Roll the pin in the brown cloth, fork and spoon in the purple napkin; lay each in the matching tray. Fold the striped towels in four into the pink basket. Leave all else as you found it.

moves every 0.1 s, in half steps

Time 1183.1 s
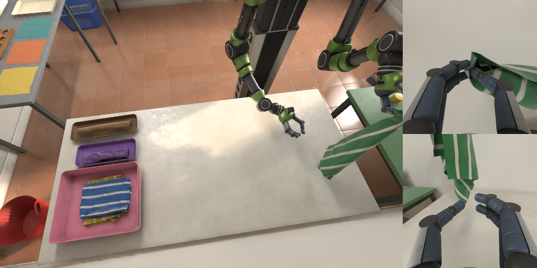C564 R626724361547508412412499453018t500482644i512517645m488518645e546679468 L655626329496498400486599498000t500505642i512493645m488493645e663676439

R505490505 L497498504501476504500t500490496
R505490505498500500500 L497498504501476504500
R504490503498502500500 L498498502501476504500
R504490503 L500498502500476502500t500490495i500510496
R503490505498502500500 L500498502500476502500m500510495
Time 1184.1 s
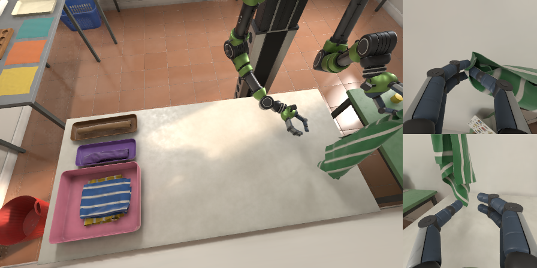C564 R628720362546506411411499454027t500478646i512522647m488522646e545679468 L656626329533499406483598493000t500505642i512493645m488493645e655675437

R505488505 L498498502498474502500
R505490505498502500500 L500498502498474502500
R505490505 L500498502496474499500
R505490505498502500500 L500500502496474499500
R505490505498500498500 L500498502496472499500
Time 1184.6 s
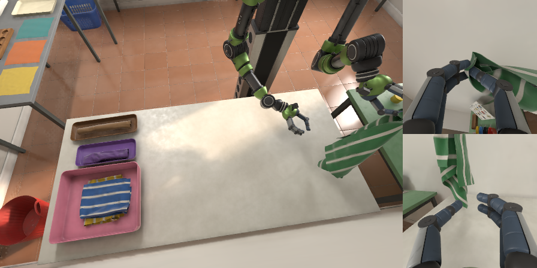C564 R629718362545505411411499455026t500478646i512521647m488522646e544679469 L656626329548498412484598488000t500505642i512493645m488493645e651673434

R506490503498500498500 L500498502496472499500
R506490503 L500500502496472497500
R506490503 L500498502494472497500
R505490505498500500500 L500498502495472495500
R505490505 L500498502495472495500
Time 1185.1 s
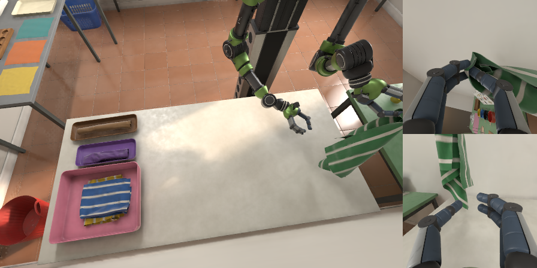C564 R630716363545503411411500455026t500478646i512521647m488522646e544679469 L656626329566494426489598482000t500505642i512493645m488493645e647671431

R505490505498502500500 L500500502495472493500
R505490505 L500500502493472493500
R505490505 L500500502493474491500
R504492503498500498500 L500498502495478493500
R504494503 L500500502497484493500
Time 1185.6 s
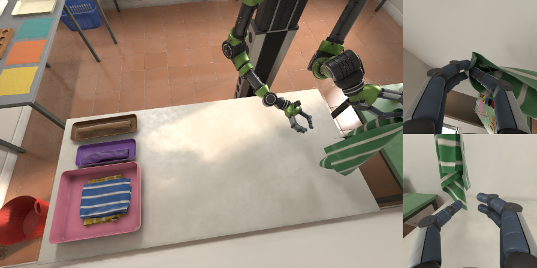C564 R631714363544502410410499456026t500478646i512521647m488522646e543679469 L656626329579487440498597476000t500505642i512493645m488493645e643669428

hold
L502498502
hold
hold
hold
hold
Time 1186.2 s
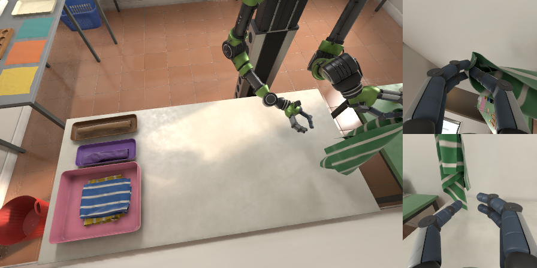C564 R632714363545502411410500455026t500478646i512521647m488522646e543679468 L656626329581485443501597476000t500505642i512493645m488493645e643668427

hold
R502498502
hold
hold
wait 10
R506498499m500499500
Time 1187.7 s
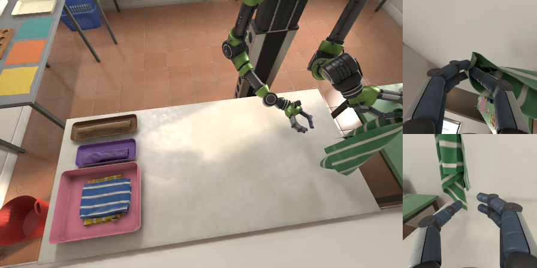C564 R632714363545502411410500455026t500478646i512521647m488522646e543679468 L656626329581485443501597476000t500505642i512493645m488493645e643668427

R512498492500502502500
R519498481
R525496474t500501500
R530496466498502500500
R533496463498504500500
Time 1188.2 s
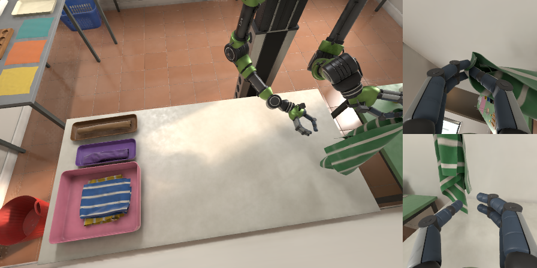C564 R635713359544502410410499456025t500478646i512521647m488521646e546680464 L656626329581485443501597476000t500505642i512493645m488493645e643668427

R533496461
R531496461498504500500i500499500m500499500
R529496460
R527498460500504498500
R527498460
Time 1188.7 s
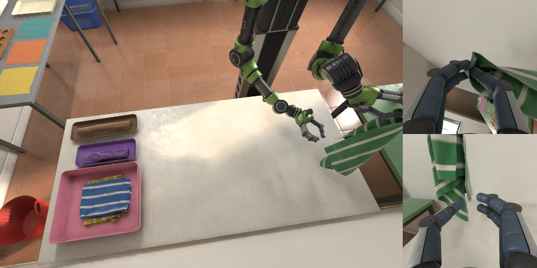C564 R642713349541500409409500459024t500479646i512520646m488520646e552681456 L656626329581485443501597476000t500505642i512493645m488493645e643668427

R527498458500504498500
R525498458
R523500457498504500500
R521498457496504499500
R521498459
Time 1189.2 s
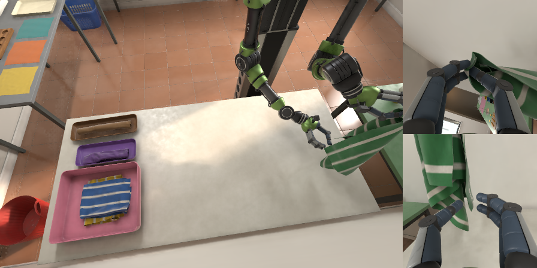C564 R647713339538499408408500462024t500479646i512520646m488520646e559681448 L656626329581485443501597476000t500505642i512493645m488493645e643668427

R516498466496502499500
R512500476498502500500
R506500487498502500500
hold
hold
